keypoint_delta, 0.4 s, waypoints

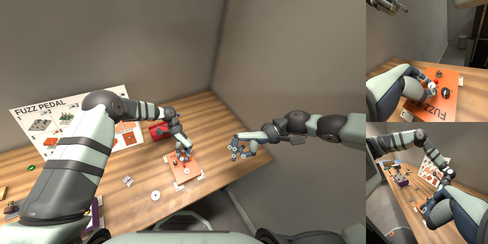R 161 414 181, -44 64 -63, -82 0 58, 0, tips 18 37 68, 15 40 105, 5 37 62, -8 33 56. L -5 577 255, -17 81 -56, -95 1 30, 6, tips 12 -26 104, 13 -53 105, 6 -38 52, -8 -36 46. Base. Head 0 52. Camera 645, 0 79 62, 100 0 0

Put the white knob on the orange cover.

R500500500500500500500500500t500500499i500500500m500500501r500500501 L500507500506499499494500503t501490497i502509498m500500500r500500500 B500500500 E500500
